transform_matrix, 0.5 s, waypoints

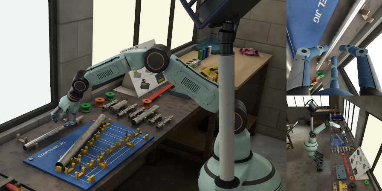R 692 194 913, 46 1 -89, 89 1 46, 34, tips 0 -28 145, 21 12 144, -20 12 144. Base. Camera -382 1378 1707, 45 -81 -38, -86 -51 7
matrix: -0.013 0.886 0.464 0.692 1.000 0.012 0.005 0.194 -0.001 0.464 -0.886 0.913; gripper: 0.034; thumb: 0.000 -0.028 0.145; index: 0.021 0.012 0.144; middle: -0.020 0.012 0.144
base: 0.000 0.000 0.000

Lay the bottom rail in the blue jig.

matrix: -0.002 0.871 0.492 0.703 1.000 0.001 0.003 0.195 0.002 0.492 -0.871 0.898; gripper: 0.044; thumb: 0.000 -0.030 0.146; index: 0.026 0.015 0.146; middle: -0.026 0.015 0.146
